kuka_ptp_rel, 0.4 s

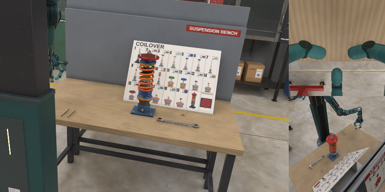R joints -34 30 82 -37 -91 -122, 525 215 125, 3 -1 -100, -86 52 -3, 38, tips 0 -27 137, 24 14 137, -24 14 137. Torso joints 654. Base. Camera -887 -551 692, 92 14 -37, 18 -98 9

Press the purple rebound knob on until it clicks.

PTP_REL {A1 -8.47, A2 -3.90, A3 -2.01, A4 0.12, A5 3.31, A6 4.23}
GRIP(37.7)
